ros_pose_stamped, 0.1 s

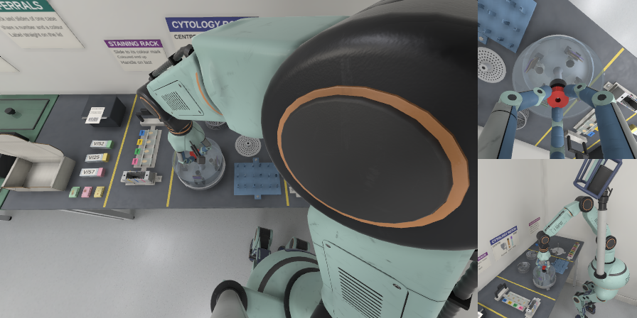R 235 433 151, 1 0 -100, -33 94 -1, 24, tips 0 -18 146, 17 9 146, -20 11 146. Base. Head 17 66. Camera 31 226 671, 39 12 -91, 28 -96 0
pose: {position: {x: 0.2347, y: 0.4332, z: 0.1512}, orientation: {x: -0.169, y: 0.986, z: -0.003, w: 0.003}}
gripper: {position: 0.0244}
thumb: {thumb_x: 0.0000, thumb_y: -0.0179, thumb_z: 0.1462}
index: {index_x: 0.0170, index_y: 0.0094, index_z: 0.1461}
middle: {middle_x: -0.0202, middle_y: 0.0114, middle_z: 0.1458}
base: {forward: 0.0000, left: 0.0000, turn_left: 0.000}
head: {pan: 0.288, tilt: 1.151}

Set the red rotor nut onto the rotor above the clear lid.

pose: {position: {x: 0.2325, y: 0.4352, z: 0.1502}, orientation: {x: 0.082, y: 0.997, z: 0.001, w: 0.002}}
gripper: {position: 0.0097}
thumb: {thumb_x: 0.0000, thumb_y: -0.0085, thumb_z: 0.1422}
index: {index_x: 0.0046, index_y: 0.0047, index_z: 0.1409}
middle: {middle_x: -0.0080, middle_y: 0.0047, middle_z: 0.1402}
base: {forward: -0.0002, left: 0.0001, turn_left: 0.000}
